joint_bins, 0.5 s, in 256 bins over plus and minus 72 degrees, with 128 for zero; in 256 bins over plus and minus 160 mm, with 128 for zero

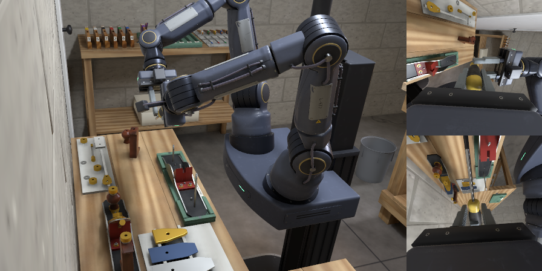R joints -40 17 -36 105 44 66 75, 411 -33 1115, -1 75 -66, -100 -1 0, 33. L joints -18 16 -8 105 44 60 -12, 414 4 1132, 0 -83 -56, 0 -56 83, 29. Torso joints 527. Base. Camera 651 1018 1612, -29 -83 -47, -95 30 6

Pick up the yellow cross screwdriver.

129 125 127 126 125 133 130 106 128 128 128 128 128 128 128 1 128 128 128 128
